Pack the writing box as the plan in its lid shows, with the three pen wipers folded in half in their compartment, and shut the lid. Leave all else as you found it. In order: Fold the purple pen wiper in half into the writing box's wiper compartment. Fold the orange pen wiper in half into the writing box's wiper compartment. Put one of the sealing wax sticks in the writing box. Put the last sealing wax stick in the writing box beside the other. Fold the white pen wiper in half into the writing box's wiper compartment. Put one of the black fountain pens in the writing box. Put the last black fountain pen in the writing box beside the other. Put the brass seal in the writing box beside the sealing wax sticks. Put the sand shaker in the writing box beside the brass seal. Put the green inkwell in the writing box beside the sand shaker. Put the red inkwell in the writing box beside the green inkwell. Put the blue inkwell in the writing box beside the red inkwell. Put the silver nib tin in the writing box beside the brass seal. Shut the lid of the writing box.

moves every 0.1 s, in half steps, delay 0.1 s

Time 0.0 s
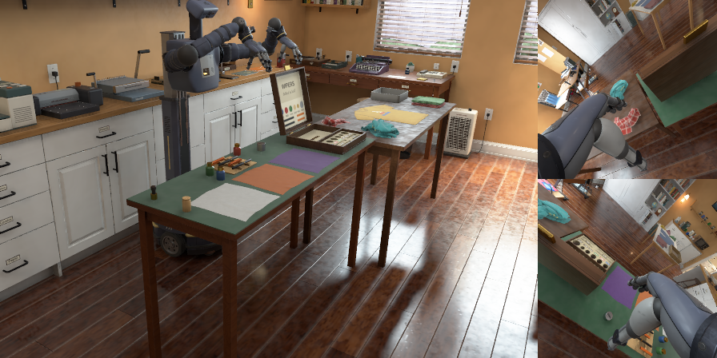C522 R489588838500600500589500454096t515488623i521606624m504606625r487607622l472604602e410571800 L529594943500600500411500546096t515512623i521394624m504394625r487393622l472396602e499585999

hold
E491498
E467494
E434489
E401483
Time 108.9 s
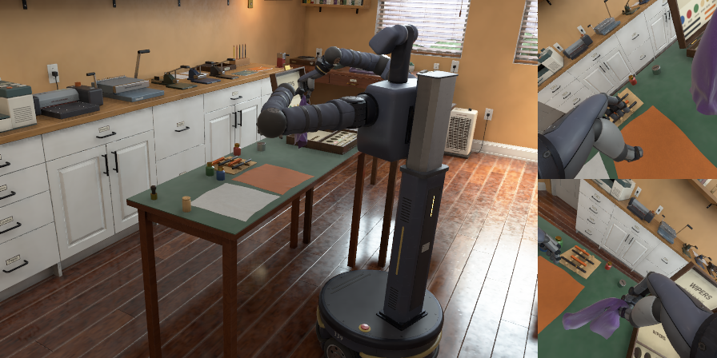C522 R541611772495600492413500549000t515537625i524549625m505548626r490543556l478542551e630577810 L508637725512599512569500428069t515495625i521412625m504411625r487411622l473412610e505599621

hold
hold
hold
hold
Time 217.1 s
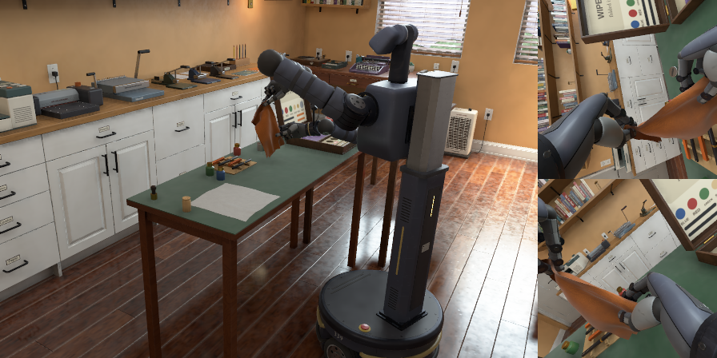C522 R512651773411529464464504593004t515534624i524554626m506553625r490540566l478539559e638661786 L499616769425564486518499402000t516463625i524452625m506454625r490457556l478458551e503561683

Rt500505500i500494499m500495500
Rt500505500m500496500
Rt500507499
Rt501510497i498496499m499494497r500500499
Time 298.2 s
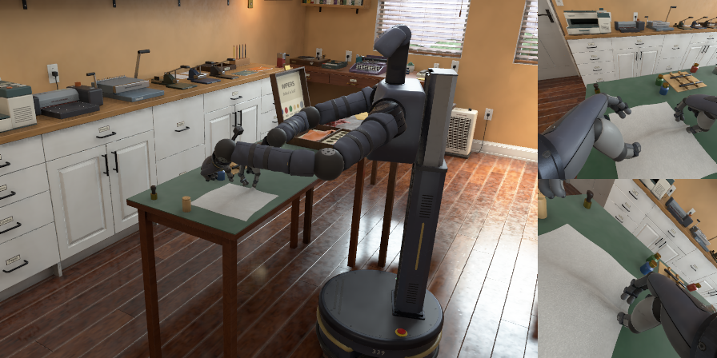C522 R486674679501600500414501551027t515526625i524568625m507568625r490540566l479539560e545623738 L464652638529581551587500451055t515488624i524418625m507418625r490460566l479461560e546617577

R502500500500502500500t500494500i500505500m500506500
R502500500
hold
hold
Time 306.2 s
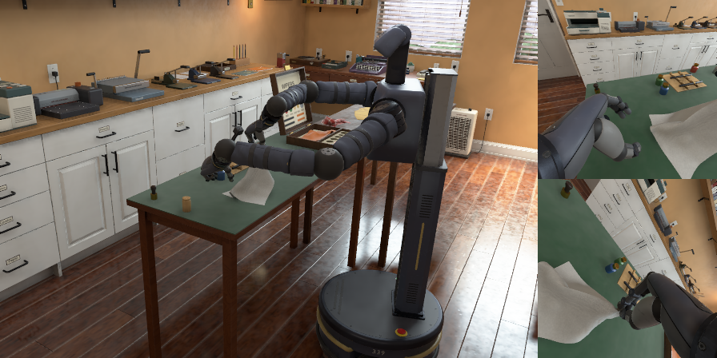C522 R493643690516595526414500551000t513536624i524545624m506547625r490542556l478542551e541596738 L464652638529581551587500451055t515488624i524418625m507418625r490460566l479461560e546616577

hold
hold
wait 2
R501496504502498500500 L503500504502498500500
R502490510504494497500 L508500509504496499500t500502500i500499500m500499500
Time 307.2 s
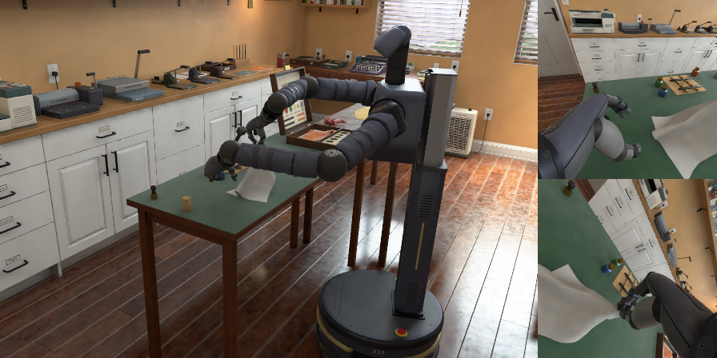C522 R493638695516593534409500542000t513536624i524545624m506547625r490542556l478542551e542588742 L467652642526578557590501457058t514490624i524416625m507416625r490460566l479461560e551617573

R506464538517478492500 L534504536514482497500
R505468536515480495500 L535504540514484497500t500502500i500498500m500498500
R503472536515480495500 L535504542513484495500
R503474534513480495500 L533504542514482497500t500502500m500498500
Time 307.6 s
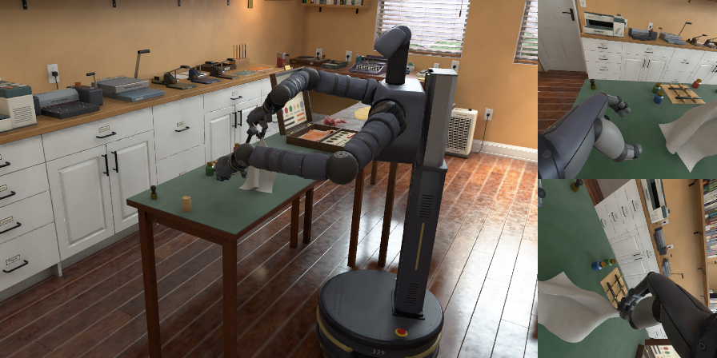C522 R494630703514587547404500528000t513536624i524545624m506547625r490542556l478542551e542583749 L474653650520571567595502469062t515492624i524414625m507414625r490460566l479461560e557616569

R503476534514480497500 L533504542514482497500
R503480534514482497500e509474533 L534504544514484497500t500502500i500498500
R503482532512482498500e512464530 L534504546514484497500
R502482530512482500500e516458527 L534504548514484499500t500502500m500499500
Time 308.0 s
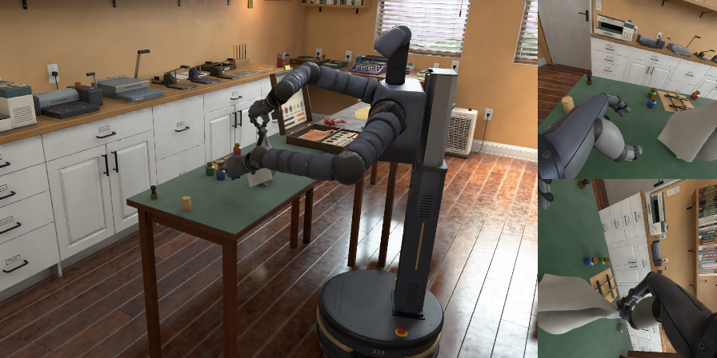C522 R494625711508581557401500514000t513536624i524545624m506548625r490542556l478542551e544577756 L481654660513564576598502482065t515494624i524413625m507413625r490460566l479461560e560615567

R504482530510484500500e514466528 L534502546514484499500t500501500
R504486530510484498500 L534502546514486499500t500501500m500499500e506520501
R502488528510484500500 L534504546514486499500t500501500i500499500m500499500e510548508
R502488530510484500500 L533504548512484500500e513564512
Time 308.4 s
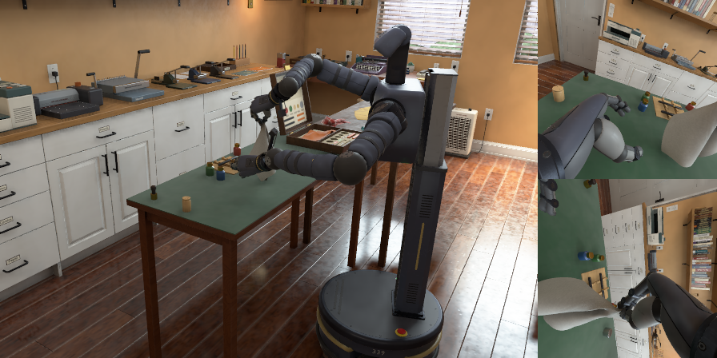C522 R495622717501577564400500501000t513536624i524545624m506548625r490542556l478542551e547572762 L488654670504556583600503493068t515495624i524412625m507412625r490460566l479461560e561620567

R502488528508484500500 L532502546513482501500t500501500i500499500m500498500
R502488528508484500500 L531500549511482502500i500499500
R502490530508484500500 L529502549511484502500t500501500
R502490530508484500500 L527502552511484502500t500501500i500499500
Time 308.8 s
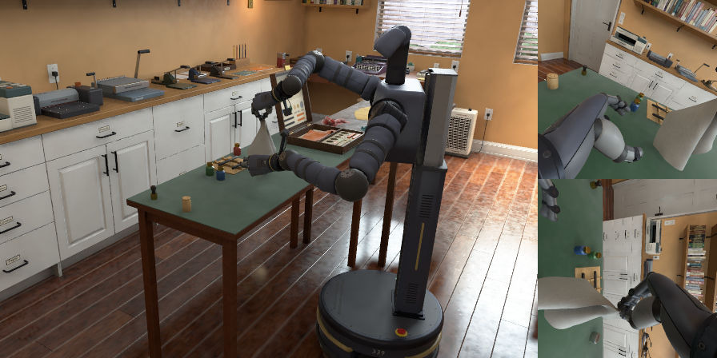C522 R495619723493572569401500489000t513537624i524545624m506548625r490542556l478542551e550569769 L495654680493549587600504505070t515496624i524411625m507410625r490460566l479461560e564636572

R504492528508484500500 L525502552511484502500t500501500
R503492526508484500500 L523500552509484504500t500501500i500499500m500499500
R502492528508486500500 L524502554509484504500
R502492528508486500500 L522502557509484502500t500501500i500499500e515576570
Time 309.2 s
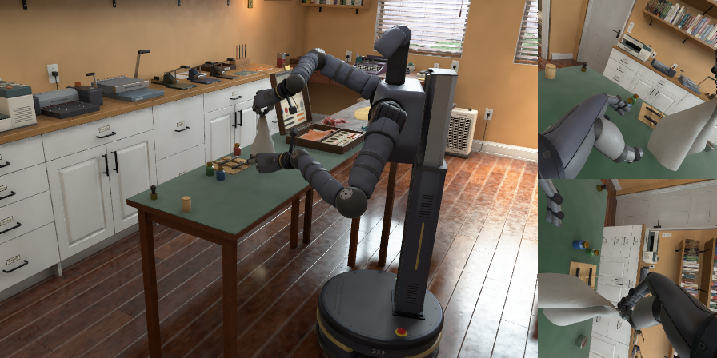C522 R495617730484568572403501478000t513537624i524545624m506548625r490542556l478542551e553568776 L499654691482542589598505517072t515496624i524410625m507410625r490460566l479461560e568654584

R501494526508486500500 L520502557507484503500e513568573
R503494524506484501500 L520502557507486505500
R503496524506486501500 L517502554507486505500
R502496520504488501500 L514500548505488503500
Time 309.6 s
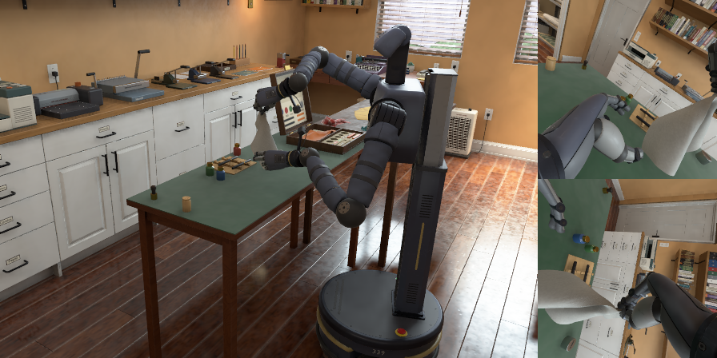C522 R495616735476564573406502467000t513537624i524545624m506548625r490542556l478542551e556567783 L503654703471536589596506528073t515497624i524409625m507409625r490460566l479461560e572668600

R501498514504492499500e514492518 L512500536502492502500
R500498508502494500500 L507500523502494502500
R501500504 L502500510
R500500502 L501500504
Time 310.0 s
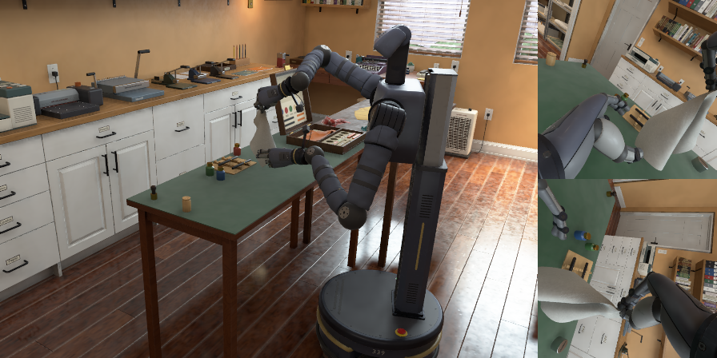C522 R495615738472562573408503462000t513537624i524545624m506548625r490542556l478542551e559566786 L505654710465534588594507534073t515497624i524409625m507409625r490460566l479461560e574673609

hold
hold
hold
hold
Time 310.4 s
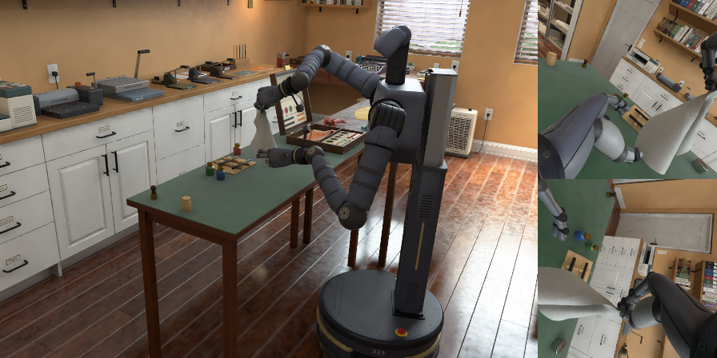C522 R495615738472562573408503462000t513537624i524545624m506548625r490542556l478542551e559566786 L505654710465534588594507534073t515497624i524409625m507409625r490460566l479461560e574673609

hold
hold
hold
hold
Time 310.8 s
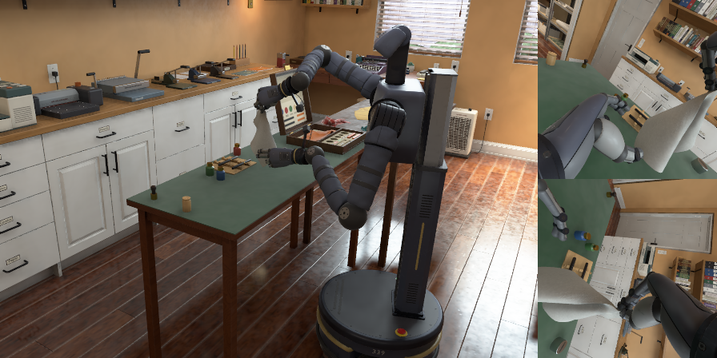C522 R495615738472562573408503462000t513537624i524545624m506548625r490542556l478542551e559566786 L505654710465534588594507534073t515497624i524409625m507409625r490460566l479461560e574673609

hold
hold
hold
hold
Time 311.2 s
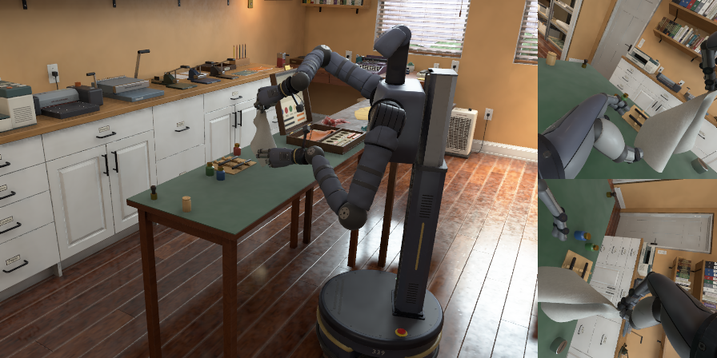C522 R495615738472562573408503462000t513537624i524545624m506548625r490542556l478542551e559566786 L505654710465534588594507534073t515497624i524409625m507409625r490460566l479461560e574673609

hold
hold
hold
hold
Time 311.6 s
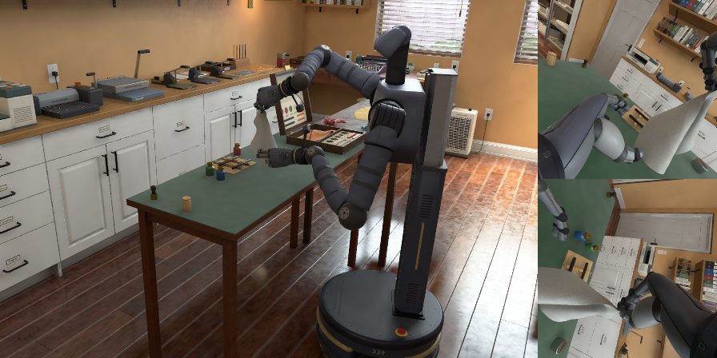C522 R495615738472562573408503462000t513537624i524545624m506548625r490542556l478542551e559566786 L505654710465534588594507534073t515497624i524409625m507409625r490460566l479461560e574673609

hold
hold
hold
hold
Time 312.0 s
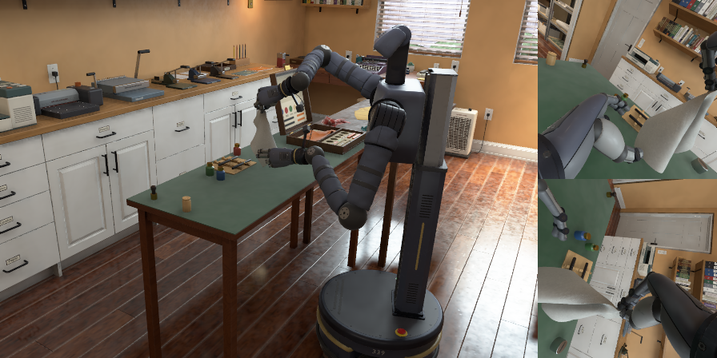C522 R495615738472562573408503462000t513537624i524545624m506548625r490542556l478542551e559566786 L505654710465534588594507534073t515497624i524409625m507409625r490460566l479461560e574673609

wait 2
R500500500500502500500 L502500500
R500498500500506500500 L504500499500498500500
R500498500498510500500 L505500497500494500500
R498500500498516500500 L507500496500492500500
R498500502498520500500 L509500496500490500500
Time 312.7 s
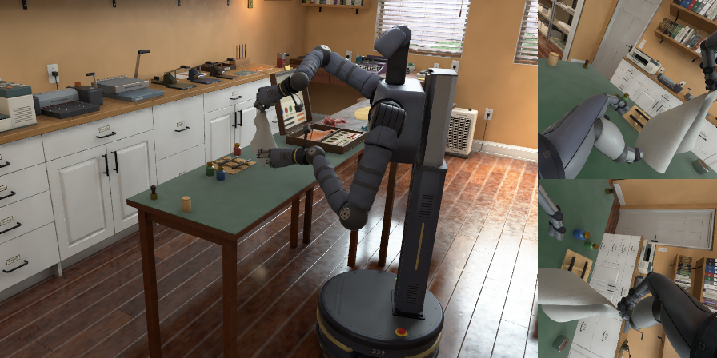C522 R495615738476563574406502467000t513537624i524545624m506548625r490542556l478542551e557566784 L506654710463534587593507537073t515497624i524409625m507409625r490460566l479461560e576674610

R496500503496522501500 L510500498500490500500e515508513
R496500503496524501500 L510500498502490500500e515508515
R499500504496524501500 L510500498502488500500e518510519
R499500504496524501500 L510500498500488500500
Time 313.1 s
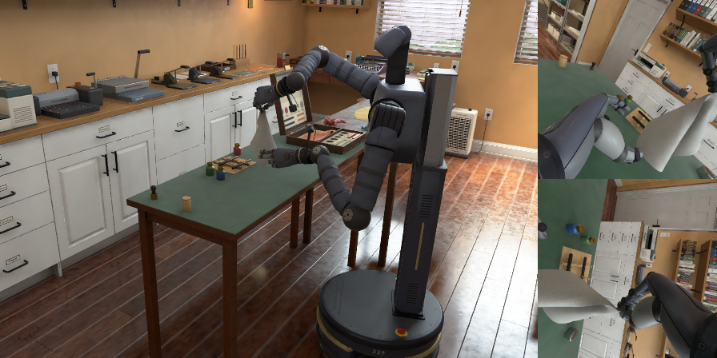C522 R495615739488565575401501483000t513537624i524545624m506548625r490542556l478542551e555567779 L507654709457533584590506544073t515497624i524409625m507409625r490460566l479461560e580676614

R499498504496524501500 L508498498500488500500
R499500504496524501500 L506500499502488500500
R496500503496524501500t505530487 L506500501502488500500
R496500503496524501500 L506500501500488500500
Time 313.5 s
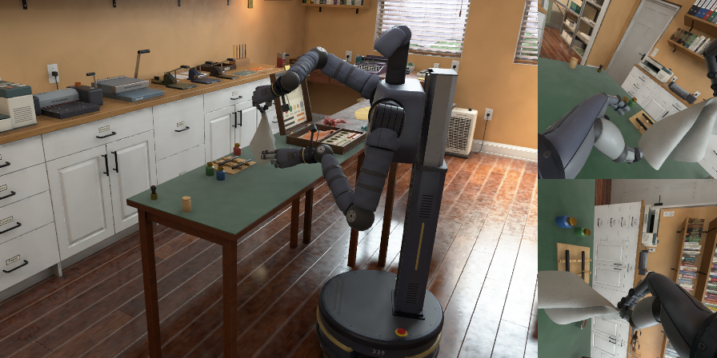C522 R495615740501567574400500501000t513537624i524545624m506548625r490542556l478542551e552568775 L509654708449533580585506552073t515497624i524409625m507409625r490460566l479461560e584678618

R499500504496524501500m498485491e494498481 L506500501500486500500i500501500
R499500506496524501500i494488494e497488478 L505500503502486500500
R499498504496524501500e501480475 L505500505502488500500
R499498504496524501500e501478473 L506500507502488500500e504504528
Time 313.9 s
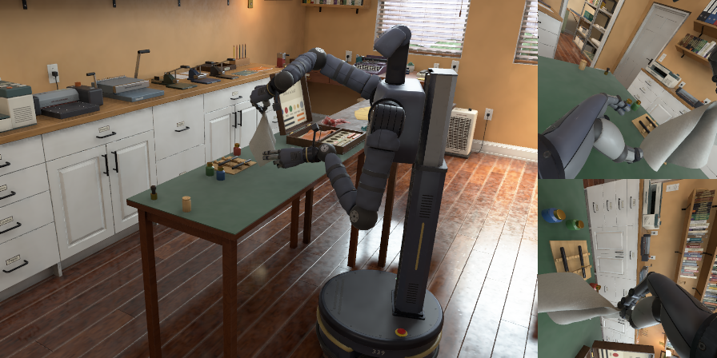C522 R495616741514569571402500519000t514537624i525545624m507548626r490542556l478542551e551566770 L510654709442532575580505560072t515497624i524410625m507409625r490460566l479461560e587680625

R497498505496524503500i494488494e501480475 L506500507502486498500t500499500m499501500e497504527
R497500507496522503500 L504500509502486498500e500504531
R497500507496522501500e499490478 L506500511502486500500m500501500
R499500506496524501500e501486475 L507500515502486500500
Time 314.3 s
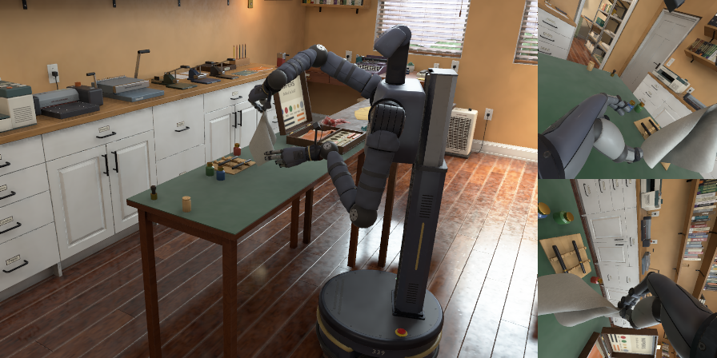C522 R495616742525571566406500535000t513537624i524546624m507548626r490542556l478542551e551563766 L510654710435532569574504567071t515497624i524410625m506410625r490460566l479461560e588681631

R499498504496524503500 L509500514502486500500
R499500504496524503500 L509500514502486498500
R499502506496524503500e496498482 L508500519502486498500
R500502508496524501500e501490477 L508500521502484500500e503498542
